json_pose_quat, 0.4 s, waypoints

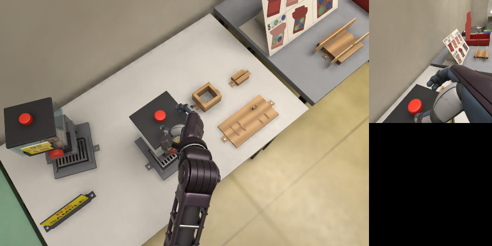R 381 -742 1140, 78 9 -62, 7 -100 -5, 51, tips 12 8 105, 20 71 106, 6 72 106, -8 34 56, -18 33 50. Base. Camera 173 -566 1791, 25 -27 -93, -74 -67 -1
{"arm": {"position": [0.381, -0.742, 1.140], "rotation": [0.040, -0.899, -0.021, -0.436], "gripper": 0.051, "thumb": [0.012, 0.008, 0.105], "index": [0.020, 0.071, 0.106], "middle": [0.006, 0.072, 0.106], "ring": [-0.008, 0.034, 0.056], "little": [-0.018, 0.033, 0.050]}, "base": [0.000, 0.000, 0.000]}

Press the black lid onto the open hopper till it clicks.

{"arm": {"position": [0.343, -0.747, 1.176], "rotation": [0.040, -0.899, -0.021, -0.435], "thumb": [0.013, 0.007, 0.105], "index": [0.020, 0.071, 0.105], "middle": [0.006, 0.071, 0.106], "ring": [-0.008, 0.034, 0.055]}}
